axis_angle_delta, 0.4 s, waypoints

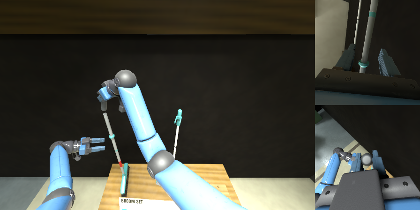R 626 261 917, 47 66 -58, 82 -58 0, 25. L 621 353 572, 36 -88 -32, 92 38 0, 56. Base. Head 0 34. Camera 119 1 1221, 82 0 -57, 0 -100 0

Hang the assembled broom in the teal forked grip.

right position: 0.1 0.2 -1.7; rotation: -0.05 -0.70 0.71 0.3; gripper: 0.0
left position: 1.7 -4.0 -0.8; rotation: -0.33 -0.66 0.67 0.7
base: 0.0 0.0 0.0
head: 0.2 0.1
